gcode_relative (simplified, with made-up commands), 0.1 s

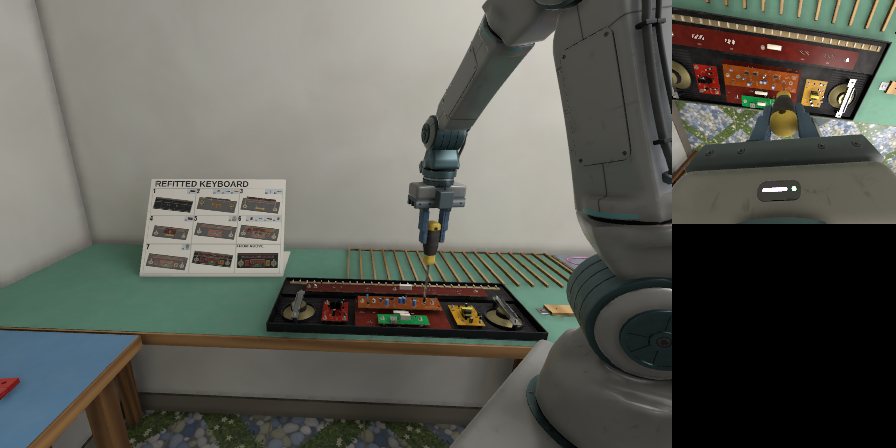R 415 -150 197, 1 0 -100, -53 -85 0, 31. Base. Camera 45 465 445, 71 -63 -30, -66 -75 1

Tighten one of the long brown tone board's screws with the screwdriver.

G91 G1 X0.5 Y0.4 Z-0.5 A0.1 B0.2 C-12.6 S22.4
